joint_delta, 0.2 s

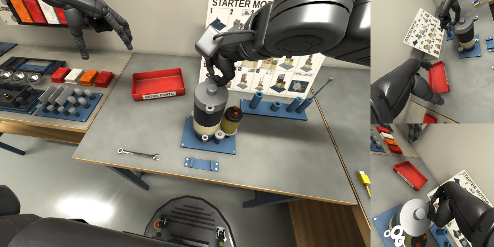R joints 112 31 -78 121 71 -78 62, 442 2 1018, 10 7 -99, 85 51 12, 1, tips 16 34 107, 19 56 108, 6 45 63, -10 41 56, -22 41 51. L joints 105 66 -63 101 111 -86 -14, 458 277 1064, 0 -1 -100, -57 82 -1, 94, tips 15 8 124, 24 -101 125, 6 -102 125, -10 -41 66, -21 -39 59. Torso joints 196. Base. Camera 139 15 1266, 53 12 -84, 17 -98 -3

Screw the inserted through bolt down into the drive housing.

R501497499500499500502499t503508496i501492496m500500500r499501500l500500500 Lt500500500i500501500m500500500r500500500l500500500 B500500500
